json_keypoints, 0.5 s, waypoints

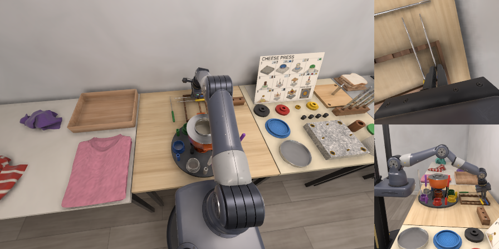R 771 16 31, 26 18 -95, 97 -1 26, 7. Base. Head -7 54. Camera 15 145 764, 58 -7 -81, -12 -99 0
{"arm": {"points": [740.3, -5.8, 145.1, 758.2, 15.7, 27.6, 784.4, 15.5, 34.8]}, "base": [0.0, 0.0, 0.000], "head": [-0.120, 0.950]}

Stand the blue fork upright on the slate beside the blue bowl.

{"arm": {"points": [741.3, -4.4, 141.1, 758.5, 17.2, 23.4, 786.1, 17.0, 30.9]}}
